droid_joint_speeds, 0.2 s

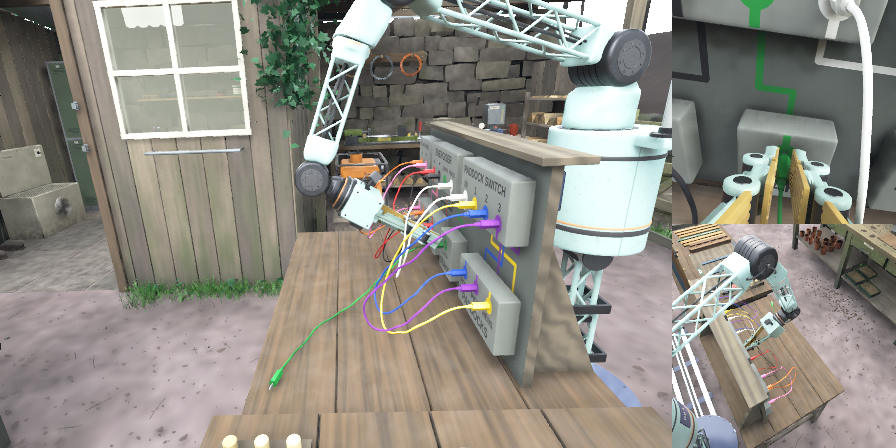R joints -15 71 89 13 80 5, 540 214 140, -87 0 -49, 0 100 0, 13. Torso joints 331. Camera 756 1141 494, 2 -95 -32, -100 -1 -4

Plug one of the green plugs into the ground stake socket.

[-0.02, -0.04, 0.14, 0.02, -0.10, -0.02, 1.00, 0.000]
